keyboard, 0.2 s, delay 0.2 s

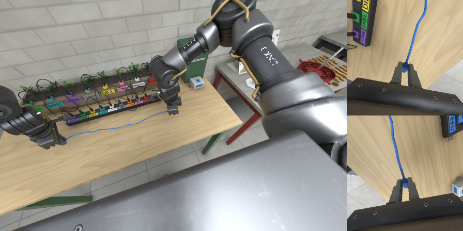R 3 517 376, 11 98 18, -13 -16 98, 15. L -522 516 204, -21 98 6, 54 16 -82, 15. Base. Camera 636, 0 83 56, 100 0 0

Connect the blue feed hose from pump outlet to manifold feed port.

R> d28 r19 w30 i2 e4 j7 x15 L> d43 r16 w33 i6 q4 l4 x15
